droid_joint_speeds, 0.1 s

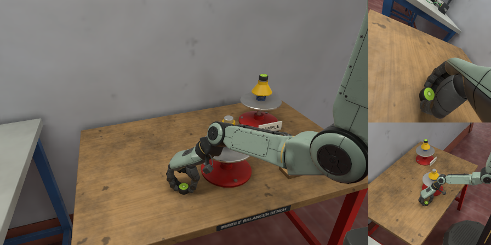R joints -27 -4 78 26 -45 -44, 423 262 20, 0 0 -100, 54 84 0, 31, tips 20 30 148, 30 80 150, 8 81 150, -13 48 77. Torso joints 830. Base. Camera -241 351 669, 85 -13 -51, -17 -98 -4

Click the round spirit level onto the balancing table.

[-0.02, -0.05, 0.17, -0.12, -0.07, 0.21, 0.86, 0.000, 0.000, 0.000, 0.000, -0.012, -0.002, 0.000, 0.000, 0.000, 0.000, 0.000, -0.012, 0.001, 0.000, 0.000, 0.00]
